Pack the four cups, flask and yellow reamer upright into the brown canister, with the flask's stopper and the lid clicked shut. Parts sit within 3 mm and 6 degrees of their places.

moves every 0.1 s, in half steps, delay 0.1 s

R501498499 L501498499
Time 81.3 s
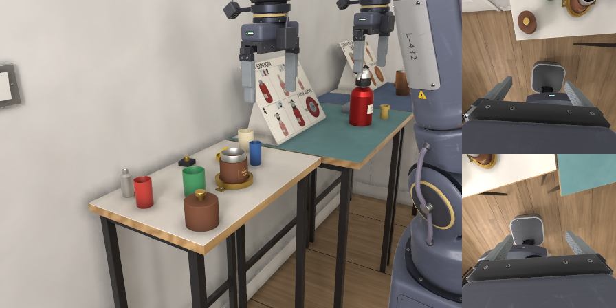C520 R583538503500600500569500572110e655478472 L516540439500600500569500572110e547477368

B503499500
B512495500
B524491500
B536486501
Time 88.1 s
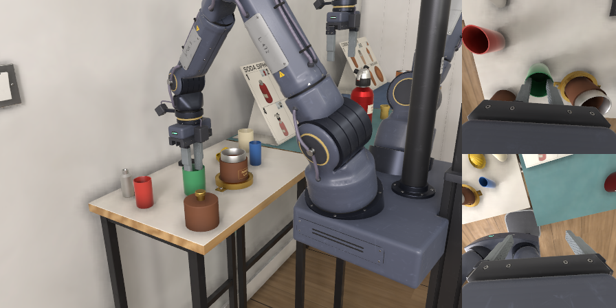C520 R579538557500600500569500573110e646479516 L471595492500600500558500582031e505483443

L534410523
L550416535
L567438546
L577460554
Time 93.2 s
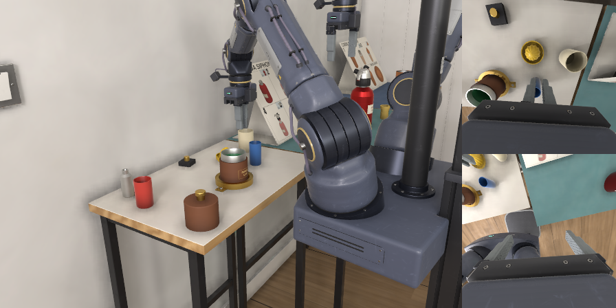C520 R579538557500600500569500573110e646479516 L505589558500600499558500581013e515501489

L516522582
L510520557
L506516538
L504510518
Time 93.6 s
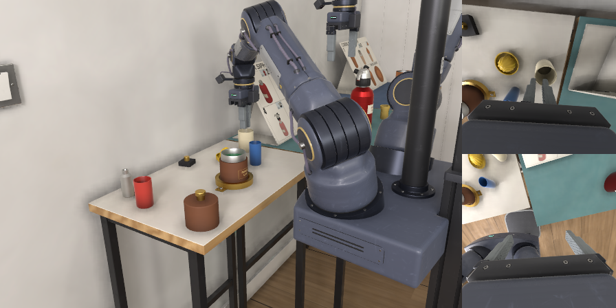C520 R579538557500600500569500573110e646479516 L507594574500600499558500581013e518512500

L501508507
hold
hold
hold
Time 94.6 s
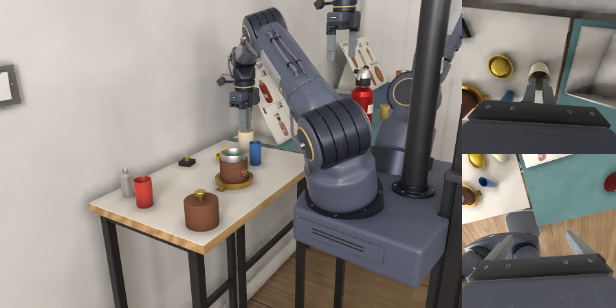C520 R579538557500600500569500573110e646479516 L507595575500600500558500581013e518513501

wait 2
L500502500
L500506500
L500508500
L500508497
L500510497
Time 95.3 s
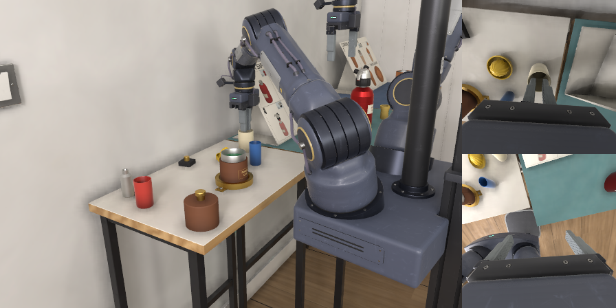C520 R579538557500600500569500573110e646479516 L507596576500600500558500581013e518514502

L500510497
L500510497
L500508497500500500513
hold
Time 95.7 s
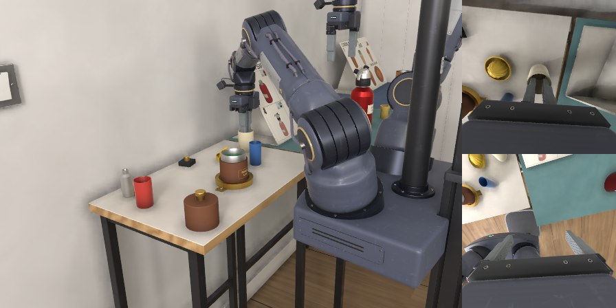C520 R579538557500600500569500573110e646479516 L507599576500600500558500581013e518515502

L500500497
hold
hold
hold
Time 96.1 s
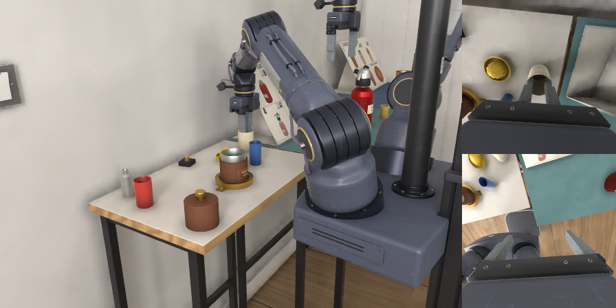C520 R579538557500600500569500573110e646479516 L507599576500600500558500581023e518515502

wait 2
L499482496
L499462490
L496438470
L491426445
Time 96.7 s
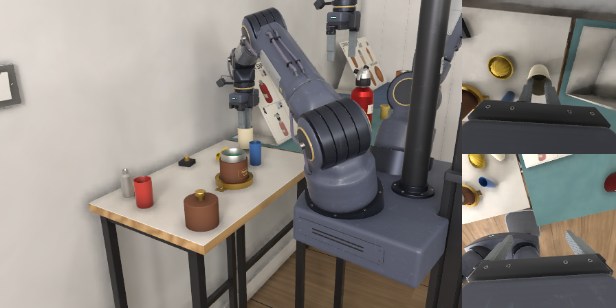C520 R579538557500600500569500573110e646479516 L507593573500600500558500581023e518510499

L486430422
L483444405
L482458392
L482468389
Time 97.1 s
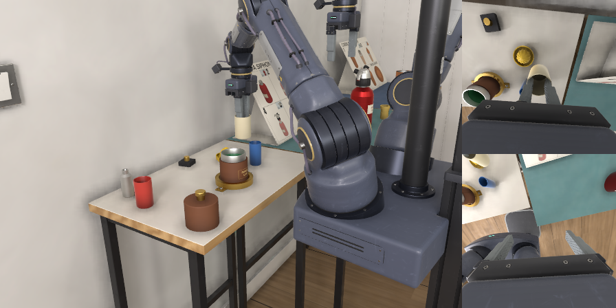C520 R579538557500600500569500573110e646479516 L504581555500600500558500581023e515494482

L481474388
L481476388
L481476388
L480478391
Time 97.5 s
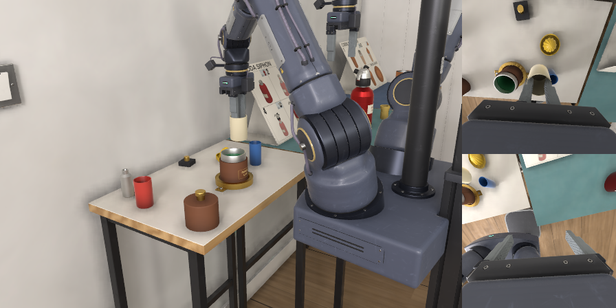C520 R579538557500600500569500573110e646479516 L500576532500600500558500581023e514484463

L482484395
L483492405
L487502426
L494508453
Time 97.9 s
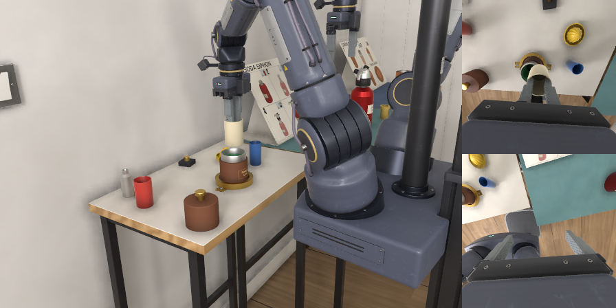C520 R579538557500600500569500573110e646479516 L497574513500600500558500581023e515479446

L498510477
L499508490
hold
hold
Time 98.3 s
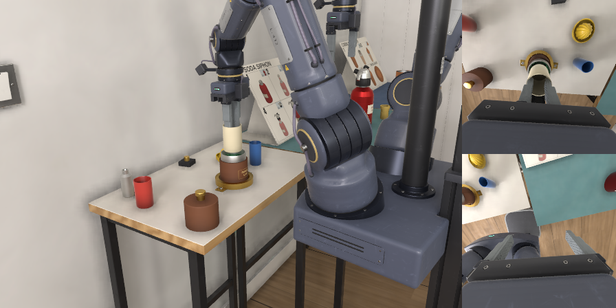C520 R579538557500600500569500573110e646479517 L497576510500600500558500581023e515479445

hold
L501500499
hold
L501500499
L501500499
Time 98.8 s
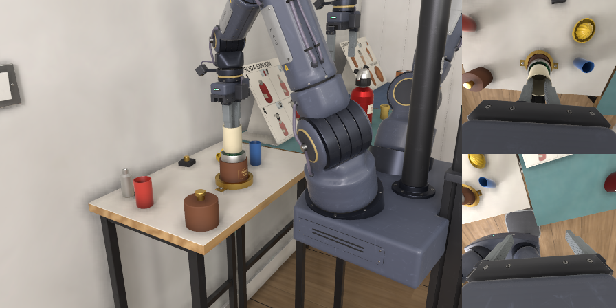C520 R579538557500600500569500573110e646479516 L497576510500600500558500581023e515479445

L501510499
L501522499
L501532499
L501534499
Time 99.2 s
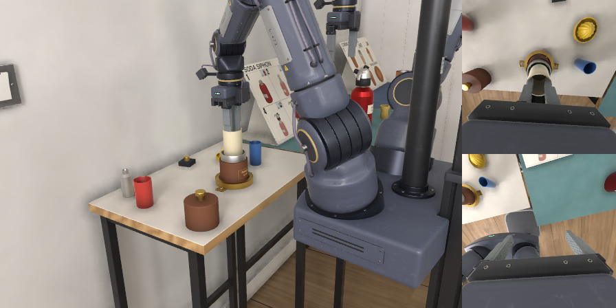C520 R579538557500600500569500573110e646479516 L497580511500600500558500581023e514479447

L501542499
L500558497
L500564497
L501552499
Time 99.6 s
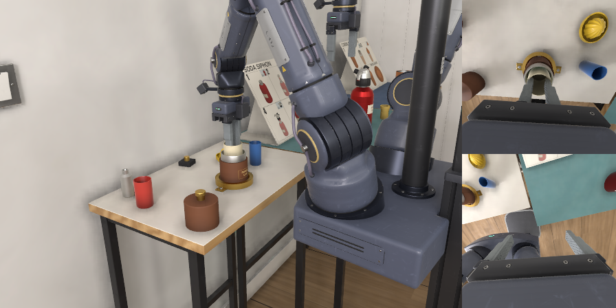C520 R579538557500600500569500573110e646479516 L497592511500600499558500581023e511482454

L501536499
L503522497
L500510497
hold
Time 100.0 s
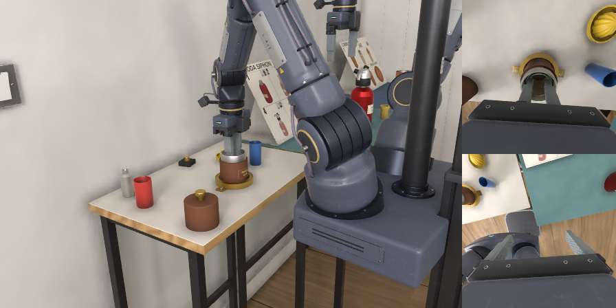C520 R579538557500600500569500573110e646479516 L497598511500600500558500581023e510484457

hold
L501500499500500500490
hold
hold
hold
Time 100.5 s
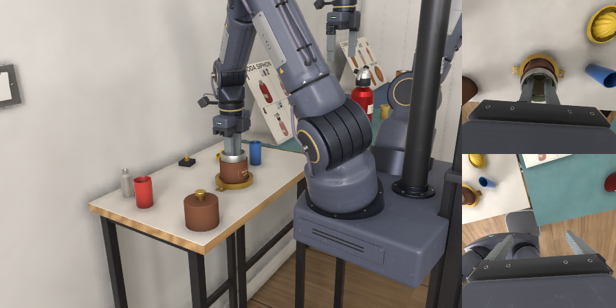C520 R579538557500600500569500573110e646479516 L497598511500600500558500581013e510484457

hold
hold
L501484499
L500466497
L496442496
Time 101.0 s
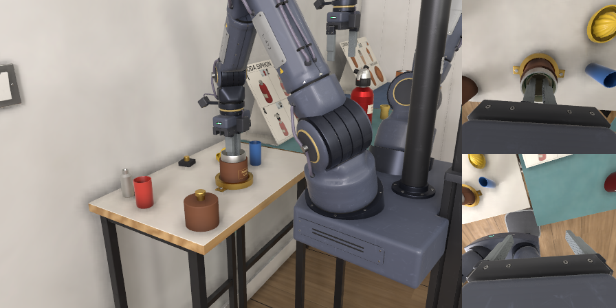C520 R579538557500600500569500573110e646479516 L497596511500600500558500581013e511483455

L489428491500500500495
L466446480
L443474467
L422498454
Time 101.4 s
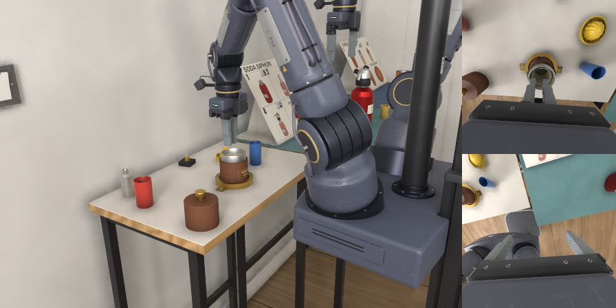C520 R579538557500600500569500573110e646479516 L492585508500600500558500581007e511480447

L412506452
L407512448
L407512448
L408512445
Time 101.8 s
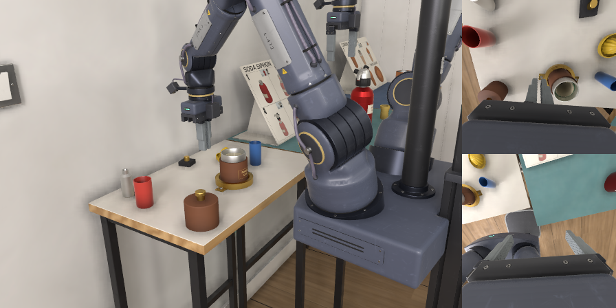C520 R579538557500600500569500573110e646479516 L474586498501600500558500581006e506482443

L406512446
L410510448
L412510449
L417514452
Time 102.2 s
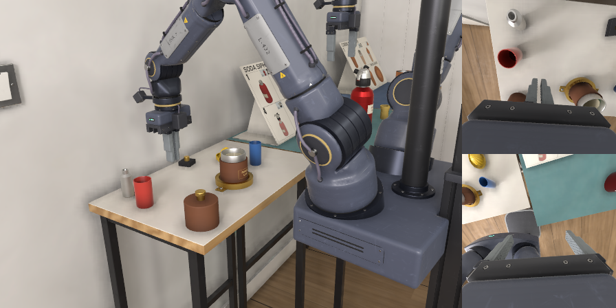C520 R579538557500600500569500573110e646479516 L454589486501600500558500581006e499486442

L430516459
L450520471
L475524485
L492520494
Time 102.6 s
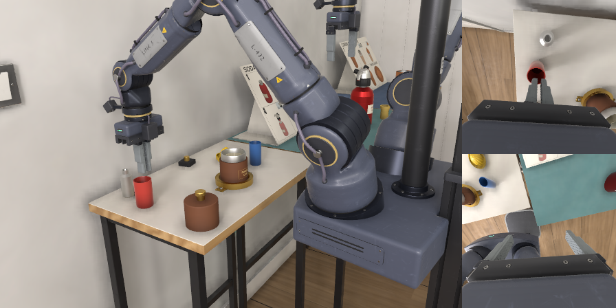C520 R579538557500600500569500573110e646479516 L441593479501600500558500581006e494490442

L499512499
L501504499
hold
hold
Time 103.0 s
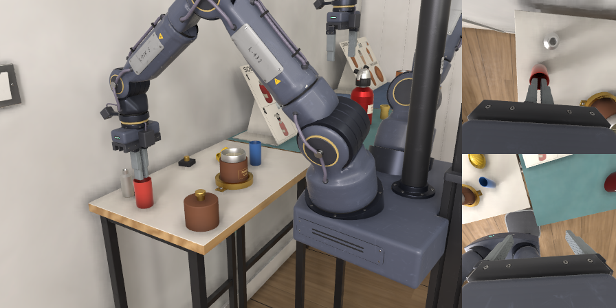C520 R579538557500600500569500573110e646479516 L441595479500600500558500581006e493491443

hold
hold
L503498500
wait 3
L501502501
L501504501
L501506501
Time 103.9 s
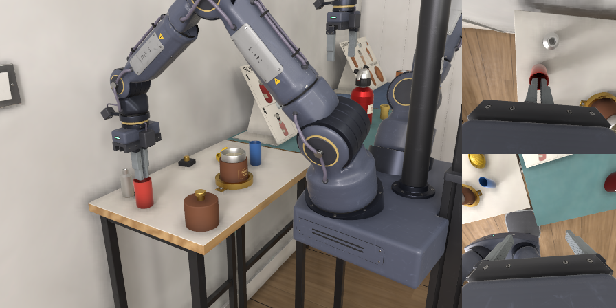C520 R579538557500600500569500573110e646479516 L441596479500600500558500581006e493491443

L500508500
L501510499
L501510499
L501510499
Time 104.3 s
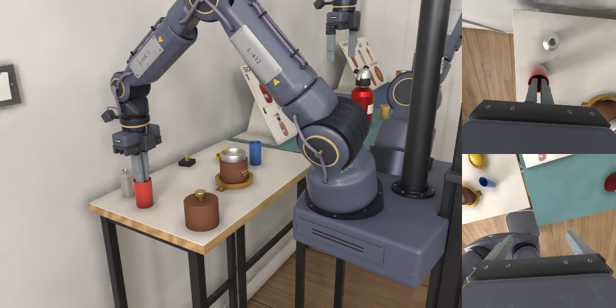C520 R579538557500600500569500573110e646479516 L441598479500600500558500581006e492492444

L501510499
L501506499501500501512
L501502499
hold
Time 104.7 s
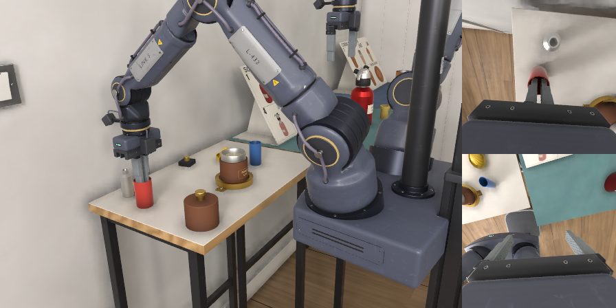C520 R579538557500600500569500573110e646479516 L440599479500600500558500582006e491492444

hold
hold
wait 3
L506484500
L513468504
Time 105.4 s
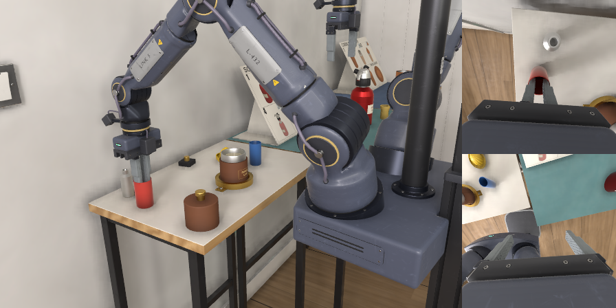C520 R579538557500600500569500573110e646479516 L441599479500600500558500581015e492492444

L534448517
L558442531
L579442541
L588450545
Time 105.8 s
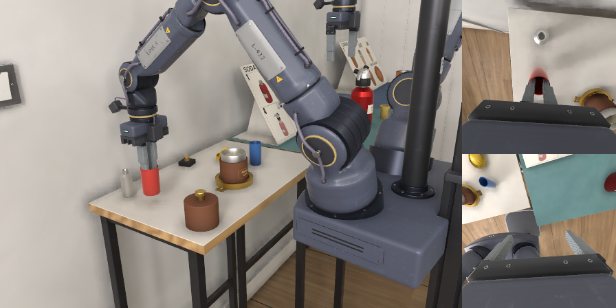C520 R579538557500600500569500573110e646479516 L449589484499600500558500582015e500486441

L591458548
L591462548
L591464548
L593462550
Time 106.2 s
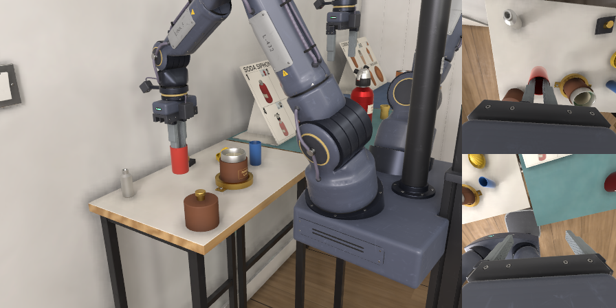C520 R579538557500600500569500573110e646479516 L467581494499600500558500582015e508481440

L591466548
L591470548
L588480545
L580488539
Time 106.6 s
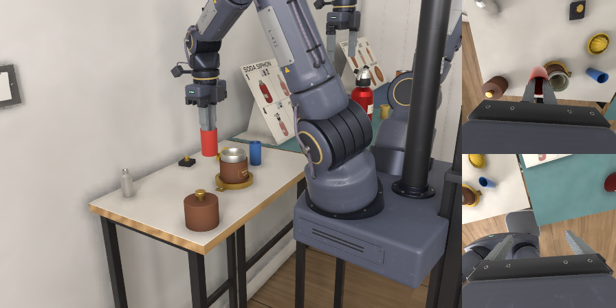C520 R579538557500600500569500573110e646479517 L486574505499600500558500582015e514479441

L558502528
L534512517
L515514507
L507510502
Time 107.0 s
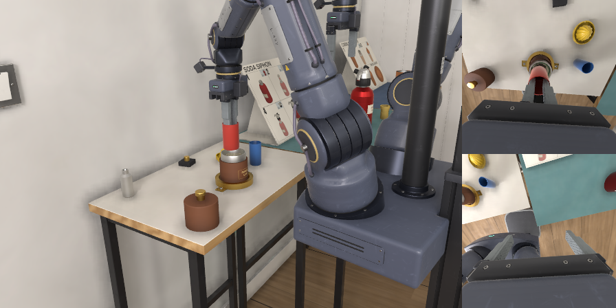C520 R579538557500600500569500573110e646479516 L496575511500600500558500582015e515479445

hold
hold
hold
hold
hold
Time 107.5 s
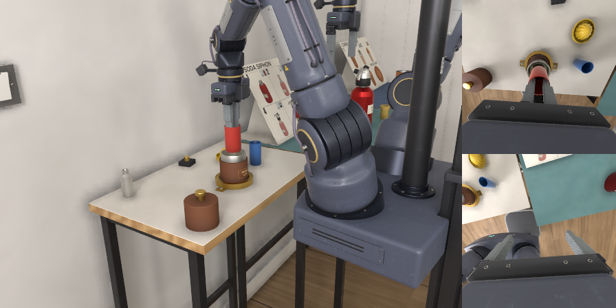C520 R579538557500600500569500573110e646479516 L497576511500600500558500581015e515479445

L500498497
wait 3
L500502497
L500504497
L501514496
L503524497
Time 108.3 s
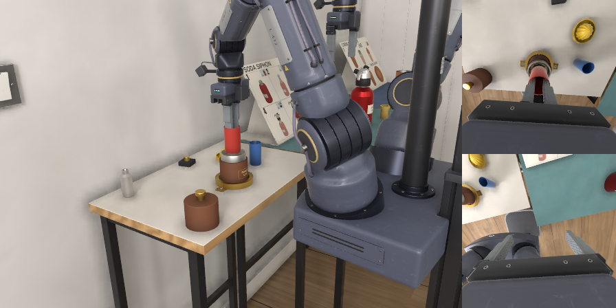C520 R579538557500600500569500573110e646479516 L496578511500600500558500581015e514479445

L501532499
L501538499
L500552497
L500562497
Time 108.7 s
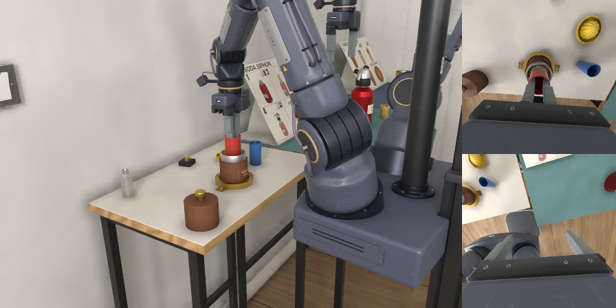C520 R579538557500600500569500573110e646479516 L497586511500600500558500581015e513481450

L500558497
L501544499
L503526497
L503514497
